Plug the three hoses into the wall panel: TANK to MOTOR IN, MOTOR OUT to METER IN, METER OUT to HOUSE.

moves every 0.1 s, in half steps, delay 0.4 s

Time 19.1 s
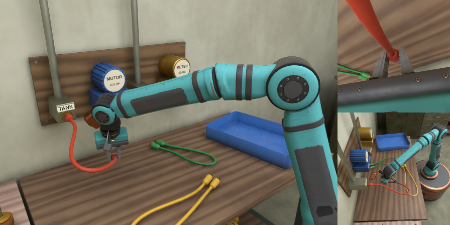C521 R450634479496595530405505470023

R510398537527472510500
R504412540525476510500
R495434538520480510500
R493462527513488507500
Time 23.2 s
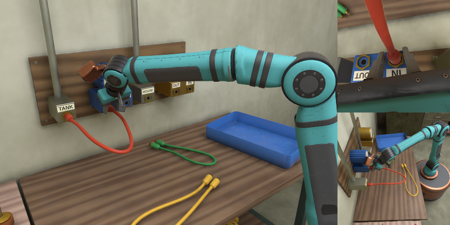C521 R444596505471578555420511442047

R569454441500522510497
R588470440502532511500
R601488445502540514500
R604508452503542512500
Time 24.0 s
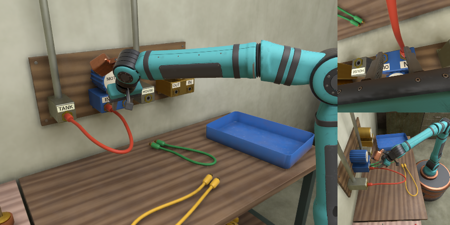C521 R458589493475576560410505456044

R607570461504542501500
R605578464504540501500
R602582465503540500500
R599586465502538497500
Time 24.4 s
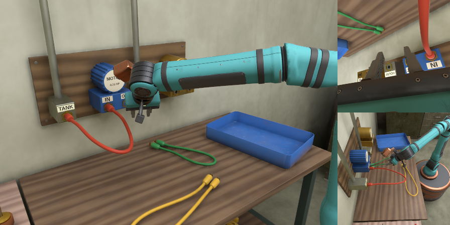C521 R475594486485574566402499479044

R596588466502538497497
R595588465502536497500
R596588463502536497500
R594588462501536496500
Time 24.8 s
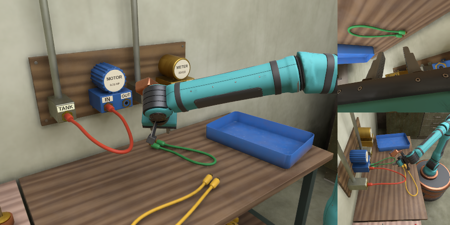C521 R494607479501571570400497504041

R594588462501536496500
R591588462501536496500
R592588465501534496500
R580580474500532497497
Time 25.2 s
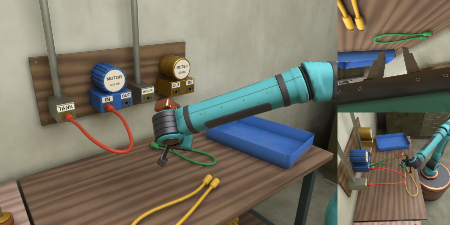C521 R511622473518570569404498526038

R565568485500530497500
R543546494500522497500
R523526499
hold
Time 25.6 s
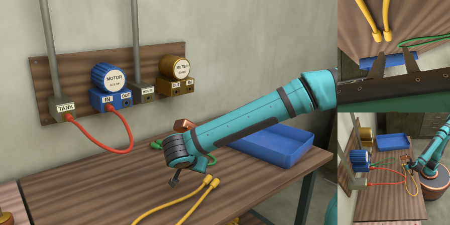C521 R527638466534568565412499547038

hold
hold
hold
hold
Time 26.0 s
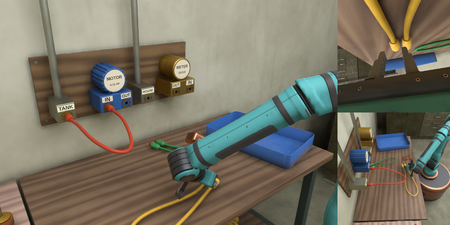C521 R538650463545568559421500561035

R508516506499502502500
R516532516498504503500
R525540528
R528534533
R527524531
R525516528
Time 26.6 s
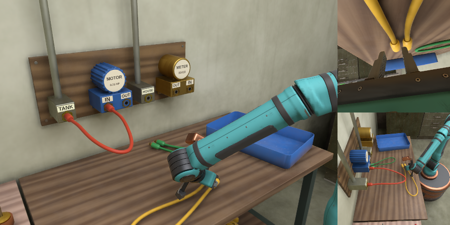C521 R538651464545568558421501561035

R517508517
hold
R503500502
hold
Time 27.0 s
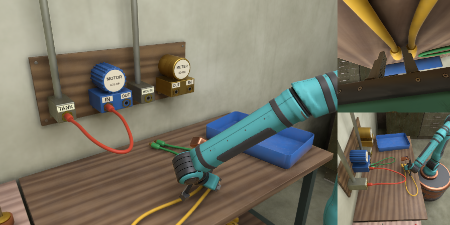C521 R542658468546569556422500563035

R502500501500500500466
hold
R501498498
hold
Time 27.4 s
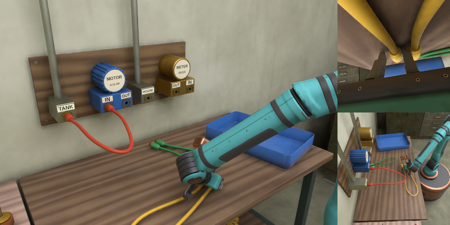C521 R545659471546569557422500563035

hold
hold
hold
hold
hold
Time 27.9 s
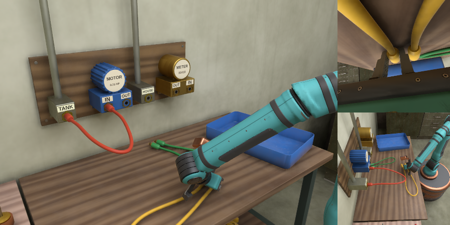C521 R545660471546569557422500563024

hold
R499474509500490510500
R494452523500482517500
R495436541499472526500
R496438556498468530500
R498442568497464532500
R499444573495464531500
R501446574492464529500
R502446576490462527500
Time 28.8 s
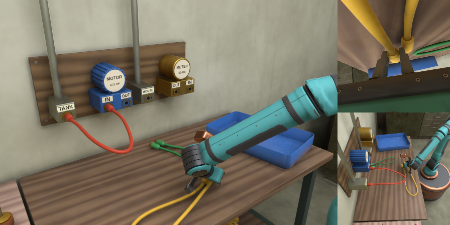C521 R544655474537571559418496557024

R503446574487462528500
R503444571489462526500
R503444568486464522500
R504442567486464519500
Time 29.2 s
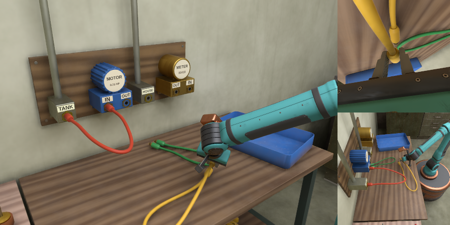C521 R543644487508579561409480537024

R504440567484462518500
R504438567486462517500
R503436568488460516500
R500436569491458516500
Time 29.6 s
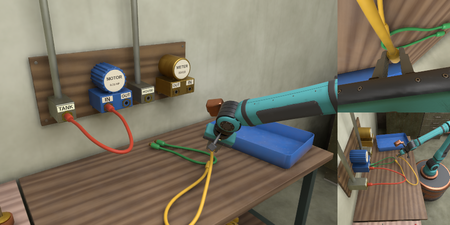C521 R544635500482583553407468518024

R495434573496456516500
R490434576500458520500
R482434583505460524500
R478432592511464525500
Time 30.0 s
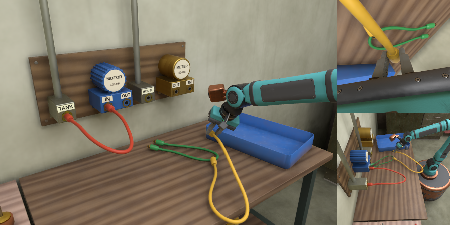C521 R544624512463584539408460499024

R472428601516470529500
R468428605518478530500
R465438596515484528500
R466452579511486523500
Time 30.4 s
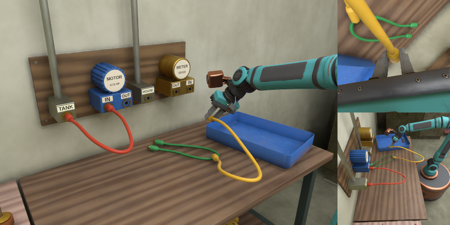C521 R542613526445579526417450476024

R474470550507490515500
R485484524504496508500
hold
hold
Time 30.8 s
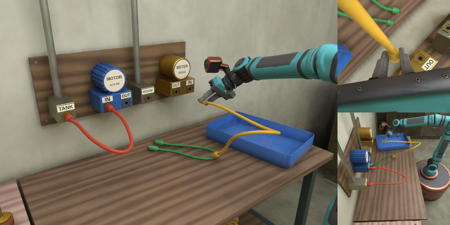C521 R537601545428566523432440458024

hold
hold
hold
R500498497
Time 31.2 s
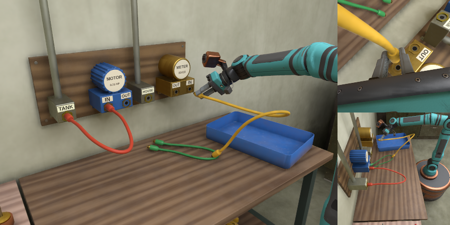C521 R534597552423560522438437454024

R498498496
hold
hold
hold
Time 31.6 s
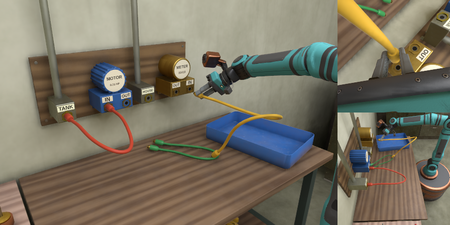C521 R534597552423560522438437454024

R498492513
R495486531502498501500
R487484545
R481488543
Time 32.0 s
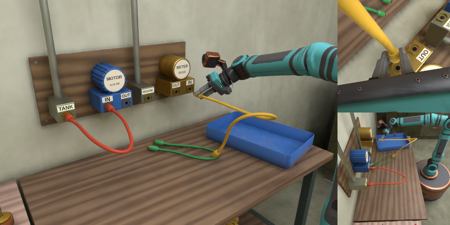C521 R533597551423560522438437454024

R481492533
R485496521
R489496512
R490496510
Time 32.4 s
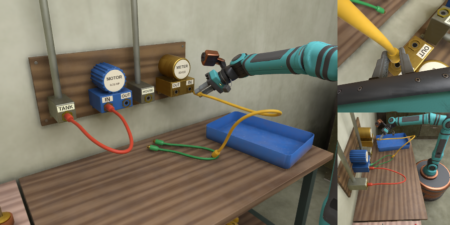C521 R532596556423560522438437453024

R489498512
R488498513502502501500
R488498513
R484498516
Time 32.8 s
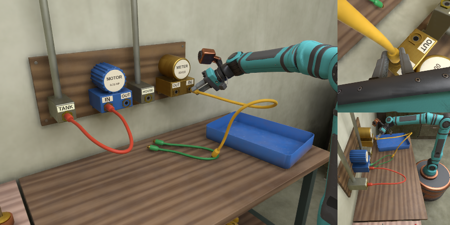C521 R529595561423559522438437453024

R487498515502502501500
R483500517503504502500
R480500520
R483500517
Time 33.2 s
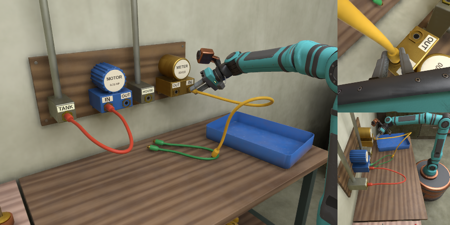C521 R528595564423559522438437453024

R482500519505504504500
R483500517
R490500510505502504500
R495498504503502502500
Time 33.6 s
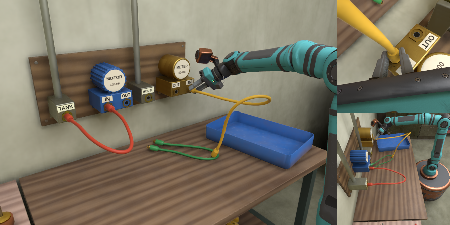C521 R527595565423560522438437453024

R500498497502500501500
R502498494
hold
hold
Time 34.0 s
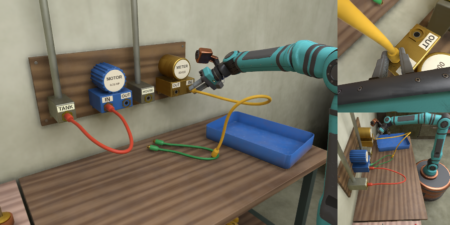C521 R527595565423560522438437453024

R501498496500498500522
hold
hold
hold
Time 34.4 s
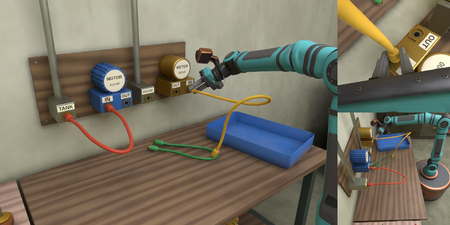C521 R527595565423560522438437453024

R504494495
R523480485501500498500
R541466473499496494500
R548454458500490483500
R538456451501482471500
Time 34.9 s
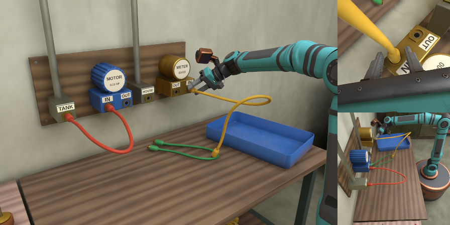C521 R527595564423560521438437453046

R522466449502478462500
R510476448502476460500
R502484450502478460500
R499490447502478460500
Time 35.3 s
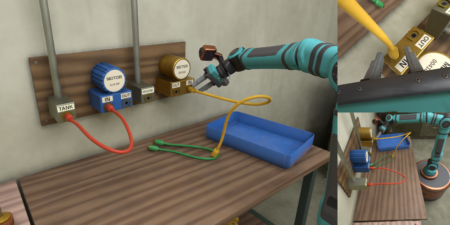C521 R533591561424562519437439451046

R499498447502480460500
R500506446500480458500
R498518444499482457500
R499528443499482457500
